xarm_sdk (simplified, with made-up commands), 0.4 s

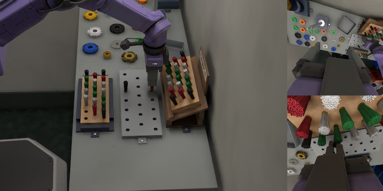R 569 -112 62, 0 -1 -100, -6 -100 1, 12. L 604 159 337, 0 0 -100, 0 -100 0, 94. Base. Camera 377 -1230 1082, 11 71 -69, 99 -12 3
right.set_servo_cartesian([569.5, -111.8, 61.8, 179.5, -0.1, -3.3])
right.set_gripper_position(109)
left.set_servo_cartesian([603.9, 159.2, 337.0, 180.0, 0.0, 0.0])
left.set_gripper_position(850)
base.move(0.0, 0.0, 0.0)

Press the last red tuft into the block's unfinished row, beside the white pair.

right.set_servo_cartesian([502.9, -139.7, 105.3, 179.5, 0.0, -3.2])
right.set_gripper_position(1)
left.set_servo_cartesian([603.3, 159.2, 337.3, 180.0, 0.0, 0.0])
base.move(0.2, 0.0, 0.0)
